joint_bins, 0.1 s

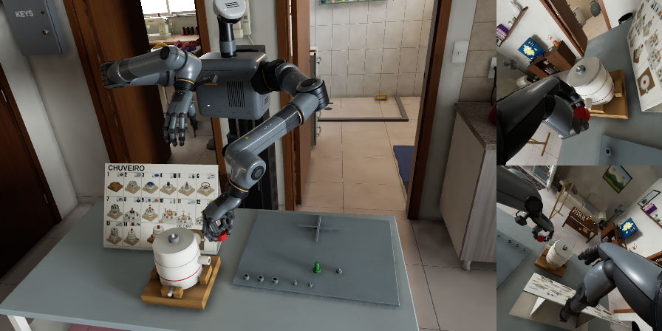R joints 93 48 -59 104 -111 94 -108, 505 24 1231, 0 0 -100, 100 0 0, 96, tips 17 -13 122, 29 106 123, 6 107 125, -18 107 121. L joints 78 58 -84 77 107 -40 -19, 706 201 1023, 0 1 -100, -69 72 0, 24, tips 15 -26 123, 25 -66 124, 6 -66 125, -13 -42 57. Torso joints 746. Camera 1485 629 1717, -81 -33 -48, -34 94 -8

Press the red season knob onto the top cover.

128 128 128 128 128 128 128 255 128 128 128 128 128 128 128 128 128 128 128 128 133 119 129 122 125 124 135 24 128 128 128 128 128 128 128 128 128 128 128 128 128
